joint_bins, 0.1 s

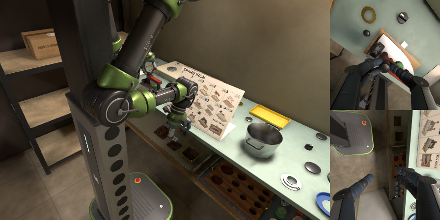R joints -3 -48 130 0 -104 1, 161 -217 164, 31 1 -95, 95 4 31, 49, tips 0 -34 146, 12 32 147, -12 32 147. L joints 33 5 88 40 -91 94, 470 389 147, 0 0 -100, 58 -82 0, 15, tips 0 17 144, 12 -14 146, -12 -16 146. Torso joints 839. Base. Camera -364 -641 775, 57 58 -59, 73 -68 4

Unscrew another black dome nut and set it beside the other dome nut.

129 128 128 128 128 127 100 128 128 128 128 128 128 128 128 128 124 122 135 113 153 169 0 128 128 128 128 127 128 128 129 128 128 128 128 128
